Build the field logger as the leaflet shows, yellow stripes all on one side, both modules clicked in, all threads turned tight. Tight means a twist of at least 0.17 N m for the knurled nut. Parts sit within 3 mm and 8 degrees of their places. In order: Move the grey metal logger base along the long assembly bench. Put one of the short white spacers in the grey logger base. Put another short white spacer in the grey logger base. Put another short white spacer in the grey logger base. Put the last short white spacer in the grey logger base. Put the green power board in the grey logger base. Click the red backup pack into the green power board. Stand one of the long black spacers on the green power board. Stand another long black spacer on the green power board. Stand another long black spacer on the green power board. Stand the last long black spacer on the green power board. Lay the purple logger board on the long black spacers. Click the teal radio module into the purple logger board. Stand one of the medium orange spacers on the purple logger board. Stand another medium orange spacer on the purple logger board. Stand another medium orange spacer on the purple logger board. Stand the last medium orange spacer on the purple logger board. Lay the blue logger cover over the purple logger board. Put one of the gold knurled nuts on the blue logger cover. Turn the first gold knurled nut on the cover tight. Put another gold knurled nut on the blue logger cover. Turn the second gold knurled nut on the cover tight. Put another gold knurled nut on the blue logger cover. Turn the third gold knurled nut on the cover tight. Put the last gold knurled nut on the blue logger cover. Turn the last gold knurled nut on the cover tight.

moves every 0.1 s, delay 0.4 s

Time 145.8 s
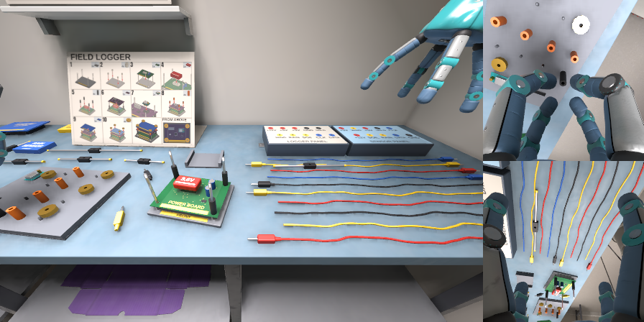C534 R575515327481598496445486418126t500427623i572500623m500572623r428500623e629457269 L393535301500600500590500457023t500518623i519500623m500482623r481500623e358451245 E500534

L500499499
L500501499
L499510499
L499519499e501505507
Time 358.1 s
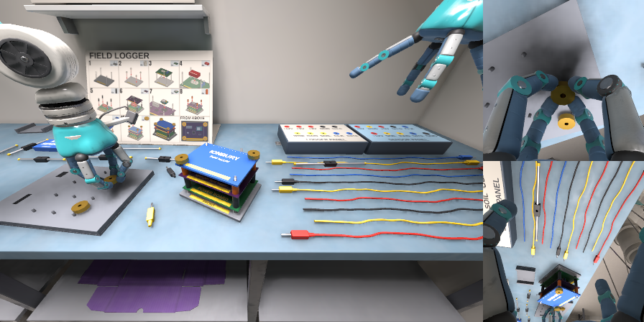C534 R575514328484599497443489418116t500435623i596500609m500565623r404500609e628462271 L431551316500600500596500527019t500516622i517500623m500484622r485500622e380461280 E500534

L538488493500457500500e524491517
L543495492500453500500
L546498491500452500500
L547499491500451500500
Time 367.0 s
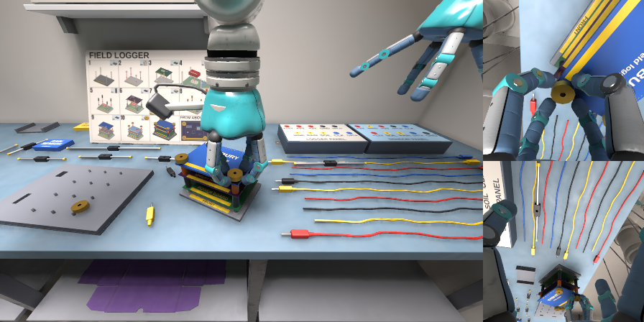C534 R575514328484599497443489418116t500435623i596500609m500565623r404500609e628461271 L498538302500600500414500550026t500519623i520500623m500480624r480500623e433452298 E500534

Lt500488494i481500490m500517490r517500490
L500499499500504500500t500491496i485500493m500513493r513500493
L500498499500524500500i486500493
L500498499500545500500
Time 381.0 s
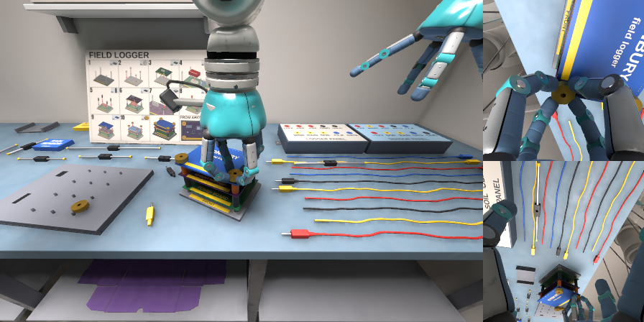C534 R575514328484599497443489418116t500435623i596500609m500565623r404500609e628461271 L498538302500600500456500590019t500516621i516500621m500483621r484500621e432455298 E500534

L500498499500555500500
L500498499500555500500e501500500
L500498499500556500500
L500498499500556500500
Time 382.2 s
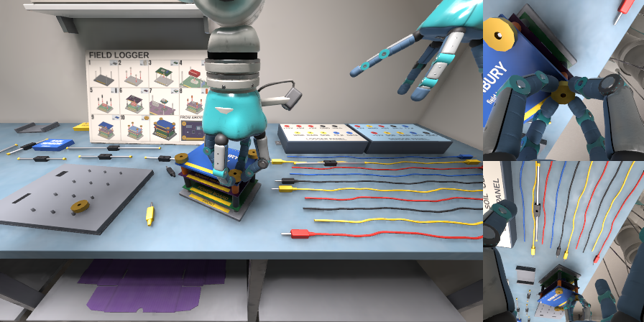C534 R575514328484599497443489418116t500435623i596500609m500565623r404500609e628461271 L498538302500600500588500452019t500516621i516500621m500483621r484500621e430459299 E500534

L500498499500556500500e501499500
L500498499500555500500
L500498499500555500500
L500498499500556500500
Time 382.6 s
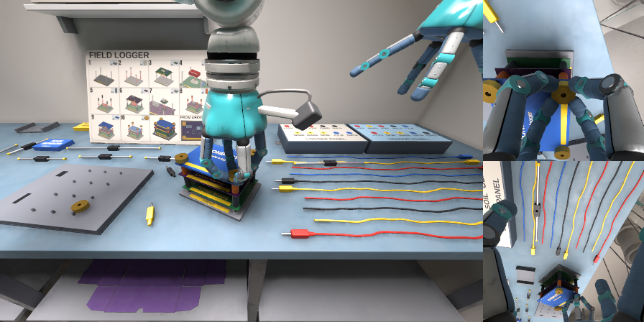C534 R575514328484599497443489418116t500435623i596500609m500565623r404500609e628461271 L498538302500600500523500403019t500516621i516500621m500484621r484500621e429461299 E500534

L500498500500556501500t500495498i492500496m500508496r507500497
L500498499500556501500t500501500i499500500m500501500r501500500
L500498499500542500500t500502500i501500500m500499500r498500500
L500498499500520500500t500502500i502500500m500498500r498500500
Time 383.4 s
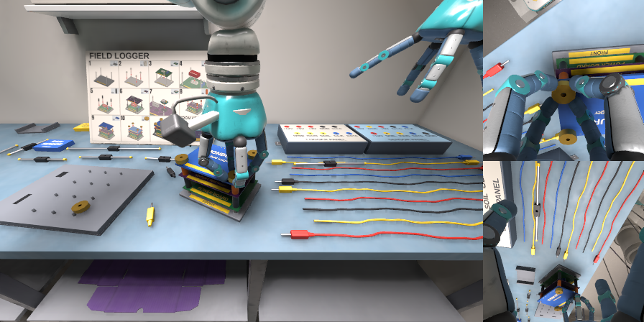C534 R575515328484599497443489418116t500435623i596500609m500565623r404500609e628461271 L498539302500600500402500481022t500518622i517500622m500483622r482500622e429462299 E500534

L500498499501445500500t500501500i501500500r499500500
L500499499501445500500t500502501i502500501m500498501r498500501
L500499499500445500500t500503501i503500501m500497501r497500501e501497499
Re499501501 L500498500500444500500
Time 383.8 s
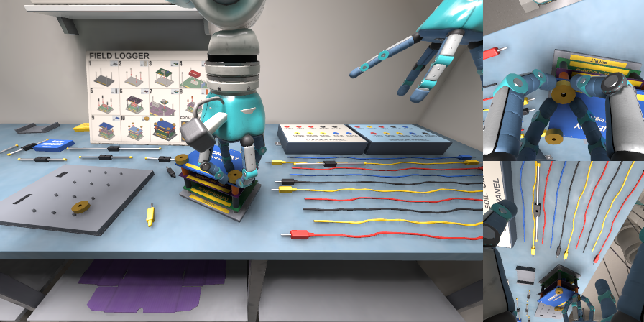C534 R575515328484599497443489418116t500435623i596500609m500565623r404500609e628462271 L498539302500600500417500444024t500519622i519500622m500481621r481500622e429462299 E500534

L500498499500444500500i502500501m500498501
L500497499501444499500
L499500498501445500500t500501501m500499501
L500499500500445500500i501500500r499500500
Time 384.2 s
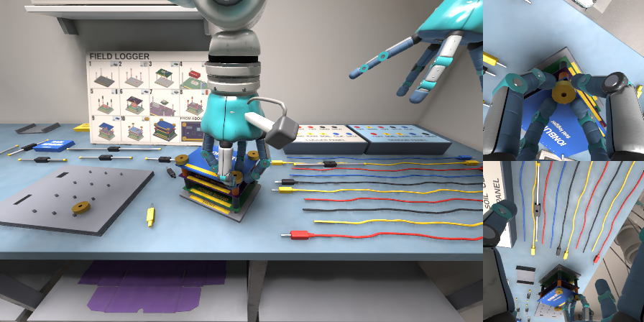C534 R575514328484599498443489418116t500435623i596500609m500565623r404500609e628461271 L498538302500600500486500401027t500520622i520500622m500480622r480500622e430460299 E500534

L500499499500445500500
L500498499501444500500
L500498499501444500500
L500499499500445500500
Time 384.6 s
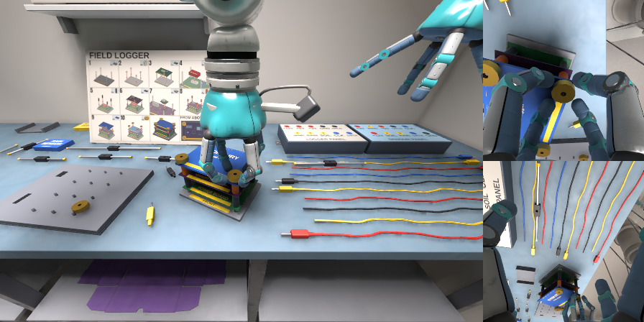C534 R575514328484599498443489418116t500435623i596500609m500565623r404500609e628461271 L498538302500600500565500424031t500522623i522500623m500478623r478500623e430459299 E500534

L500499499500445500500
L500498499501444500500e503493499
L500498499501445500500
L500498499500445500500
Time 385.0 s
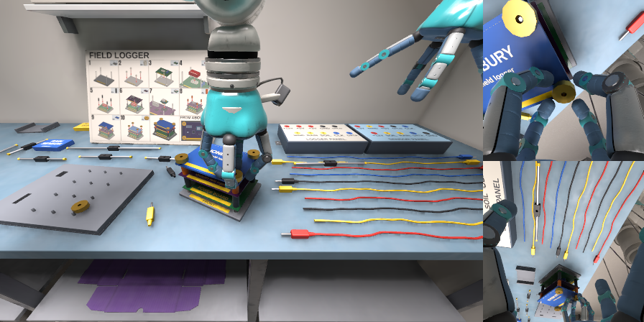C534 R575514328484599497443489418116t500435623i596500609m500565623r404500609e628461271 L498538302500600500600500498032t500523624i523500623m500478623r478500623e430459299 E500534

L500498499500445500500
L500499500501445500500
L500499499501445500500
L500498499500444500500
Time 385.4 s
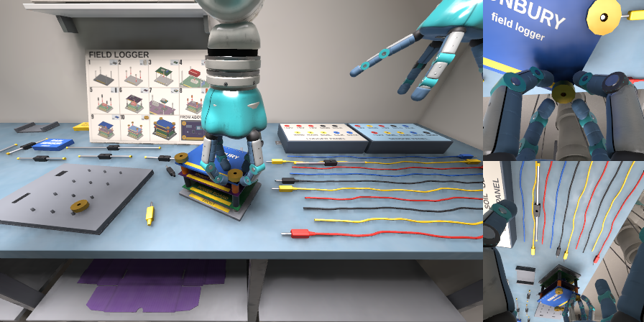C534 R575514328484599497443489418116t500435623i596500609m500565623r404500609e628461271 L498538302500600500568500573032t500523624i523500623m500478623r478500623e431456298 E500534

L499498499500444500500
L499499499501445500500e503493499
L500499499501445500500t500494500i492500501m500505500r508500501
L501498499500444500500i490500501r510500501
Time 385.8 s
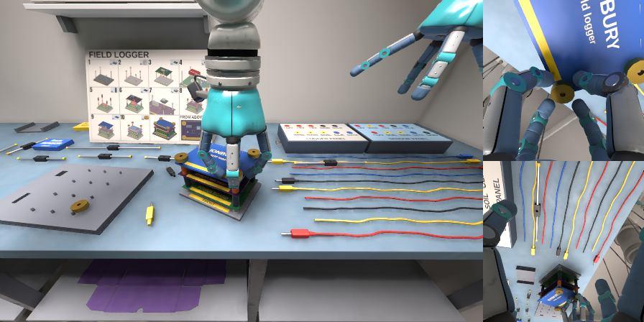C534 R575514328484599497443489418116t500435623i596500609m500565623r404500609e628461271 L498538302500600500491500600032t500523624i523500623m500478623r478500623e432455298 E500534

L500499499500457500500t500494500i495500500m500505500r505500500
L500499499500480500500t500494499i496500499m500506499r503500499
L500499499500495500500t500498499i495500498m500502499r504500498
Lt500494497i487500495m500509496r513500495
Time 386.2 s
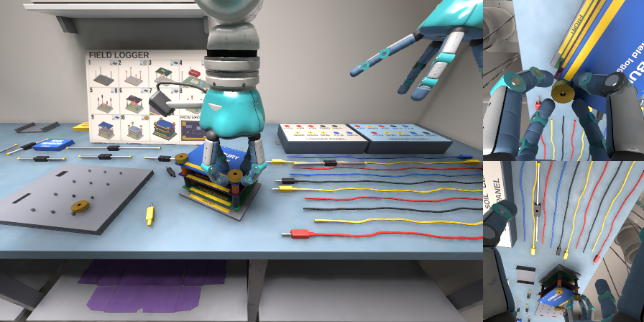C534 R575514328484599498443489418116t500435623i596500609m500565623r404500609e628461271 L498538302500600500420500560030t500522624i522500623m500478623r478500623e433453298 E500534

Lt500489494i480500491m500516492r520500491
L500498499500512500500t500481489i471500482m500526484r529500482
L500499499500535500500t500473481i461500468m500536472r538500468
L500499499500550500500t500475483i463500470m500534474r537500470
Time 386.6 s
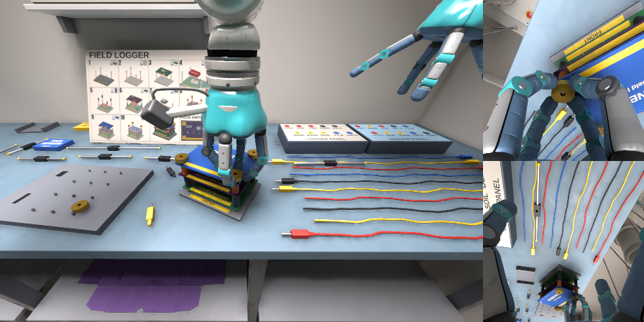C534 R575514328484599497443489418116t500435623i596500609m500565623r404500609e628461271 L498538302500600500403500524021t500517624i518500624m500482624r483500624e433452298 E500534

L500499499500554500500t500481488i470500479m500526482r530500479
L500499499500555500500i469500479m500527482
L500500499500555500500t500480488i469500478m500528481r531500478
L500500499499555500500i468500477
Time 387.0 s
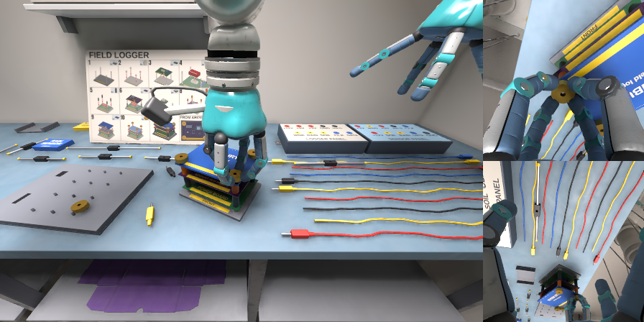C534 R575514328484599497443489418116t500435623i596500609m500565623r404500609e628461271 L498538302500600500412500547017t500515623i516500624m500484622r485500623e433453298 E500534

L500500499499555500500t500478486i466500475m500530478r533500475e500501500
L500501499500555500500t500476484i463500471m500533475r536500471
L500501499500554500500t500474481i461500467m500536471r539500467
L499501499500554500500t500473480i460500464m500537468r540500465
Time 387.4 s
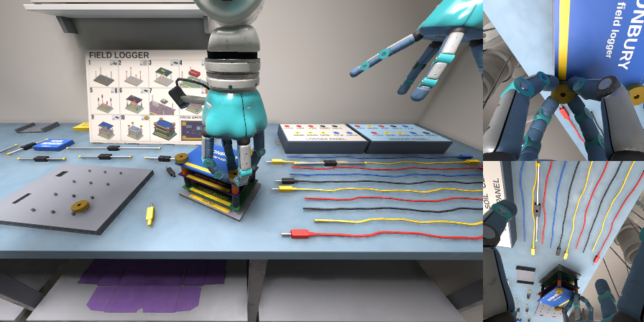C534 R575514328484599497443489418116t500435623i596500609m500565623r404500609e628461271 L498538302500600500475500597017t500515622i516500624m500484622r485500623e432456298 E500534

L499502499500555500500
L500502499500555500500i460500464r540500464
L499502499500555500500t500472479i459500463m500538467r541500463
L499503499499555501500
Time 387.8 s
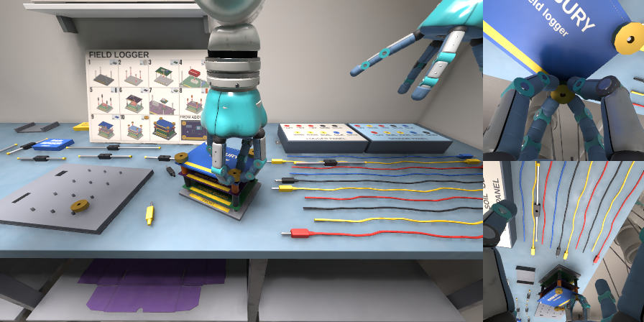C534 R575514328484599497443489418116t500435623i596500609m500565623r404500609e628461271 L498538302500600500554500584017t500515622i515500623m500484622r485500623e431456298 E500534

L499503499499555501500r541500462
L499503499500543500500m500538466
L499503500500520500500
hold
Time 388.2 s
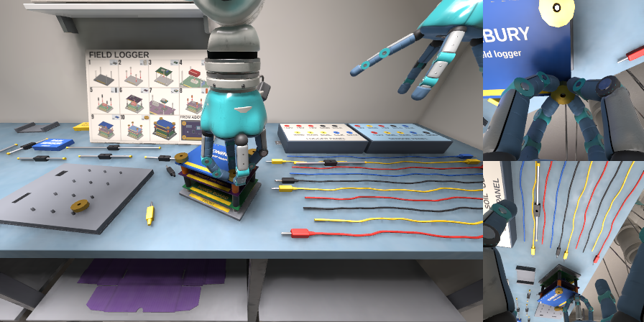C534 R575514328484599498443489418116t500435623i596500609m500565623r404500609e628461271 L498538302500600500599499516017t500514622i515500623m500484622r485500623e430458299 E500534

hold
L499503500500517500500
L499503500500535500500
L500503500500541500500
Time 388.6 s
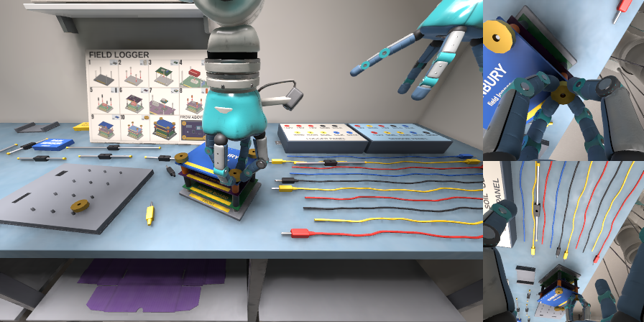C534 R575514328484599498443489418116t500435623i596500609m500565623r404500609e628461271 L498538302500600500591500458016t500514622i515500623m500484622r485500623e430459299 E500534

L500503500500541501500e502500500
L500503500500541501500
L500503500500542500500
L500503500499542500500
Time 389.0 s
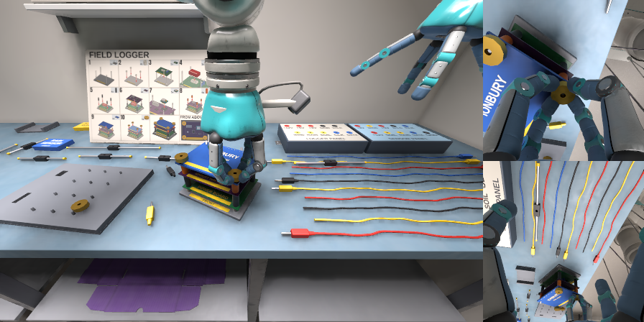C534 R575514328484599498443489418116t500435623i596500609m500565623r404500609e628461271 L498538302500600500577500436016t500514622i515500623m500484622r485500623e430460299 E500534

L500503500500542500500
L500503500500542500500
L500503500500542500500
L500503500500542501500
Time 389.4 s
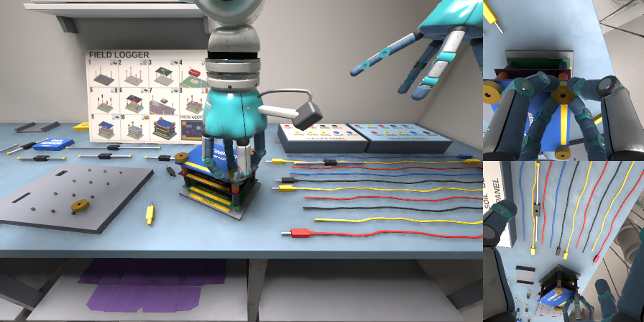C534 R575514328484599498443489418116t500435623i596500609m500565623r404500609e628461271 L498538302500600500525500403017t500514622i515500623m500484622r485500623e430460299 E500534

L500503500500542501500
L500503500500542500500
L500503500500540500500
L501503500500526500500
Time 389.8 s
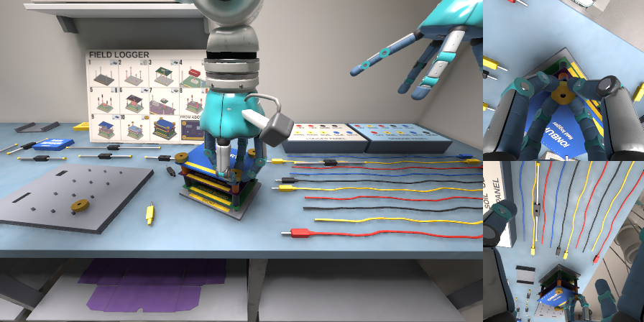C534 R575514328484599498443489418116t500435623i596500609m500565623r404500609e628461271 L498538302500600500463500407017t500514622i515500623m500484622r485500623e429461299 E500534

hold
hold
hold
L501502499500499500500t500484491i475500485m500523486r525500485
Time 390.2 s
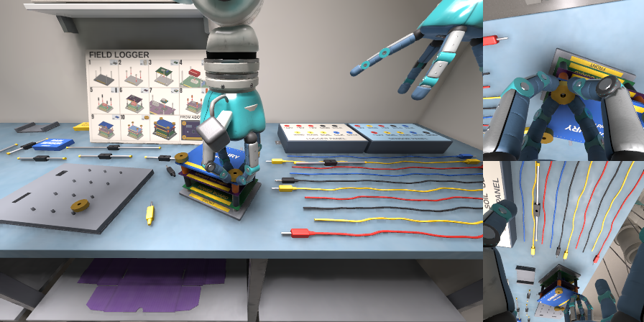C534 R575514328484599498443489418116t500435623i596500609m500565623r404500609e628461271 L497538302500600500417500444017t500515622i515500623m500484622r485500623e429461299 E500534

L501502499500497500500t500499500i499500500m500501500r501500500
L501500499t500502500i501500500m500499500r499500500
L500499499500500500500t500502500i502500500m500498500r498500500
L500495499t500503499i503500499m500497499r497500499
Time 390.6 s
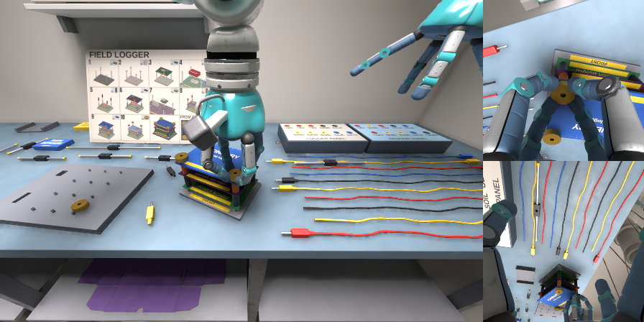C534 R575514328484599498443489418116t500435623i596500609m500565623r404500609e628461271 L498538302500600500413500450017t500515622i515500623m500484622r485500623e429461299 E500534

L500492499t500506500i507500499m500494500r493500499
L500493499t500507500i507500499m500493500r492500499
Lt500504501i505500500m500496501r495500500
hold
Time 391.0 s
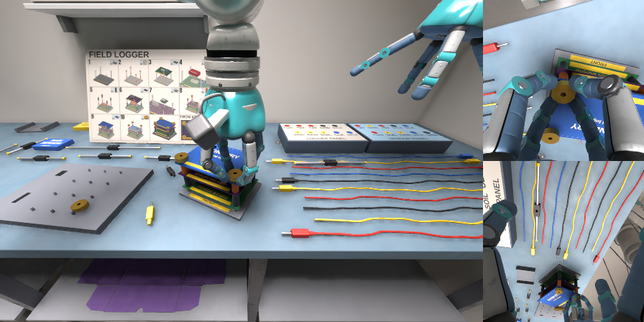C534 R575514328484599497443489418116t500435623i596500609m500565623r404500609e628461271 L498538302500600500415500447022t500518623i518500624m500482623r482500624e429461299 E500534

hold
L494493500500492500500e495491499
L486488500500482500500e486487498
L476491499500470500500t500501500
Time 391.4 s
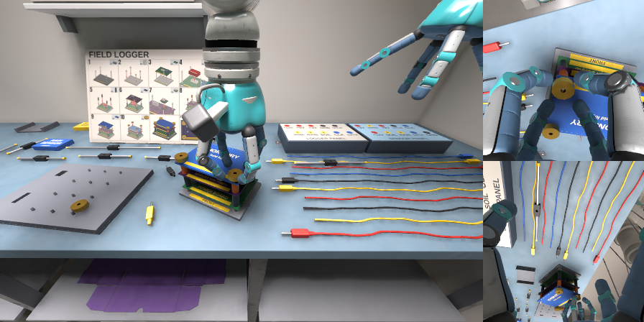C534 R575514328484599497443489418116t500435623i596500609m500565623r404500609e628461271 L497536302500600500415500448034t500524623i524500623m500476623r476500623e429460299 E500534

L467496499500459500500
L463499499500455500500
L463499499500454500500
L463499499500454500500
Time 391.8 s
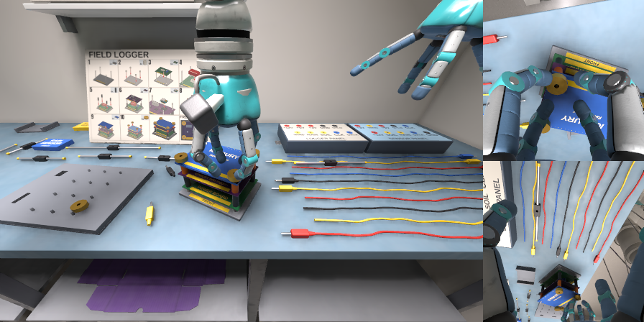C534 R575514328484599497443489418116t500435623i596500609m500565623r404500609e628461271 L495533302500600500422500437034t500524623i524500623m500476623r476500623e426457298 E500534

L463499499500454500500
L464499499500454500500e470494488
L464498500500453501500e469492486
L463498500500453501500e469495484
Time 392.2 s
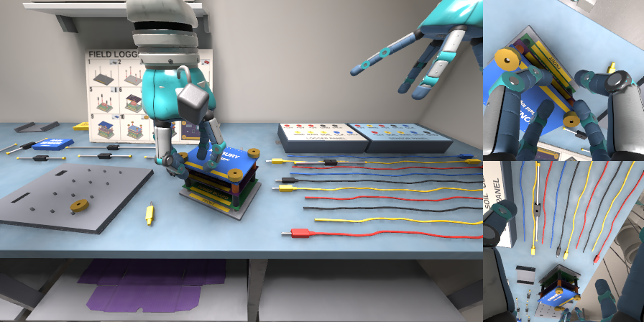C534 R575514328484599497443489418116t500435623i596500609m500565623r404500609e628461271 L479533302500600500477500403035t500525623i524500623m500476623r476500623e412455296 E500534

L463499499500454500500e469497482
L464499499500454500500e471496481
L464499499500454500500e471497479
L464498500500454500500e473497478
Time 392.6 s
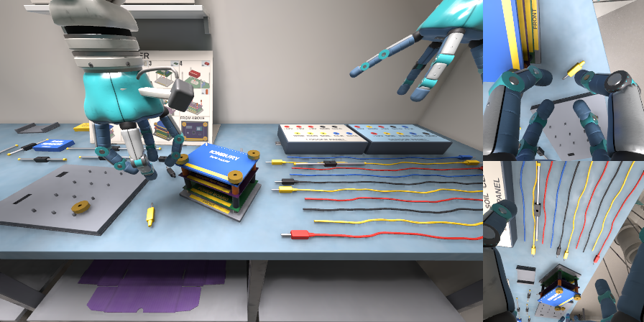C534 R575514328484599498443489418116t500435623i596500609m500565623r404500609e628461271 L463533302500600500546500411035t500525623i524500623m500476623r476500623e397453290 E500534

L464499500500454501500
L465500499500454501500
L467502499500456500500
L471510499500462500500
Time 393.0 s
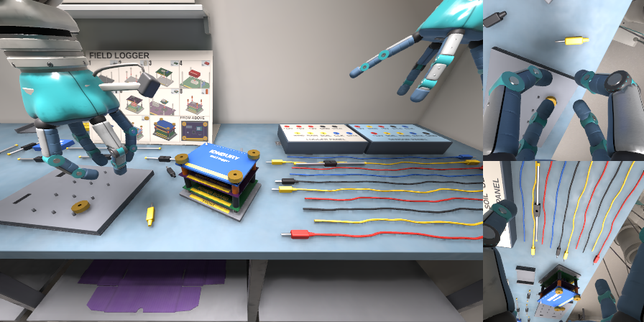C534 R575515328484599497443489418116t500435623i596500609m500565623r404500609e628461271 L447533302500600500593500462035t500525623i524500623m500476623r476500623e384451282 E500534

L477519499500471501500
L487523500501485501500e497509499
L495521500501495500500e502508504
L499512499
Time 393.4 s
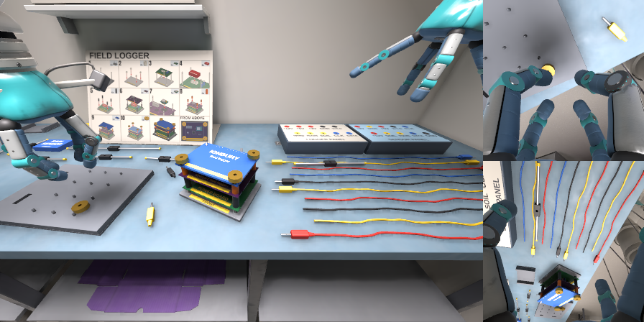C534 R575515328484599497443489418116t500435623i596500609m500565623r404500609e628461271 L431534303500600500595500530035t500525623i524500623m500476623r476500623e373451272 E500534

hold
L500499499500501500500
hold
hold
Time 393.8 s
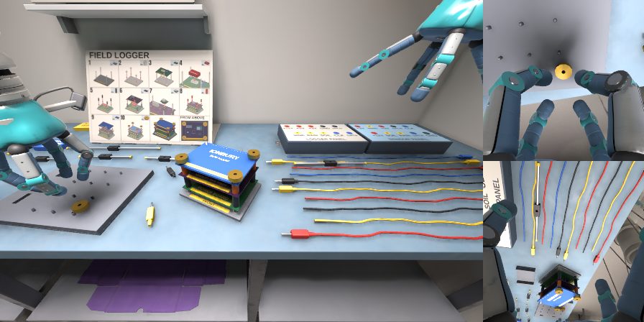C534 R575514328484599497443489418116t500435623i596500609m500565623r404500609e628461271 L425544303500600500583500556035t500525623i524500623m500476623r476500623e371455270 E500534

L501505498500508500500
L501513496500515500500
L500519496500512500500
L500521498500506500500
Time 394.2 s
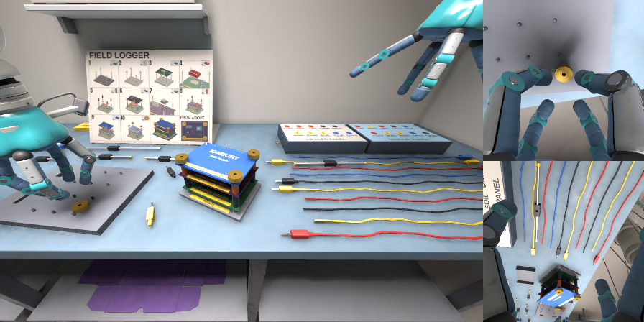C534 R575514328484599498443489418116t500435623i596500609m500565623r404500609e628461271 L424545303500600500584500555035t500525623i524500623m500476623r476500623e371455270 E500534

L500519499
L500513499
L500506499
L500501499
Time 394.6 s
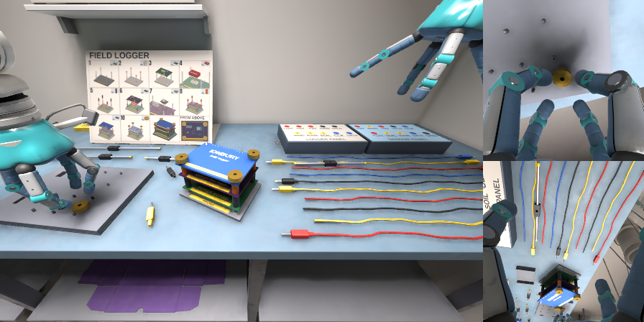C534 R575514328484599498443489418116t500435623i596500609m500565623r404500609e628461271 L425550302500600500591500542035t500525623i524500623m500476623r476500623e371458272 E500534

hold
Lt500495500i496500500m500504500r504500500
Lt500491500i491500500m500508500r509500500
Lt500495498i494500498m500506498r506500498
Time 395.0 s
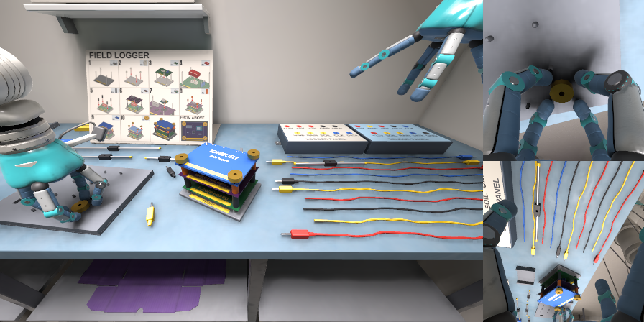C534 R575514328484599497443489418116t500435623i596500609m500565623r404500609e628461271 L425557302500600500591500541035t500525623i524500623m500476623r476500623e372462273 E500534

Lt500497500i497500500m500503500r503500500
Lt500496500i497500500m500505500r505500500
Lt500497501i501500501m500503501r503500501
Lt500498500i501500500m500504500r504500500
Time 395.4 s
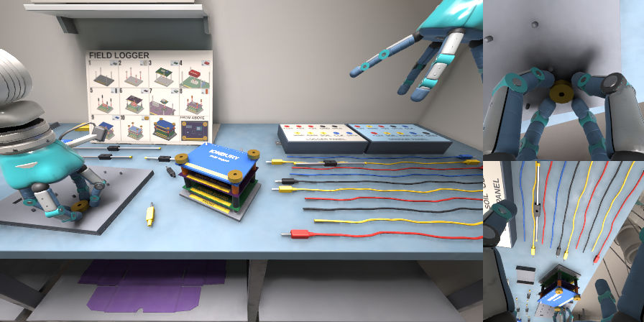C534 R575514328484599497443489418116t500435623i596500609m500565623r404500609e628461271 L425557302500600500591500541025t500519623i520500623m500480623r480500623e372462273 E500534

Lt500497498i494500497m500505497r504500497
Lt500492495i487500494m500512493r510500494
Lt500490494i485500493m500514492r512500493
Lt500491495i488500494
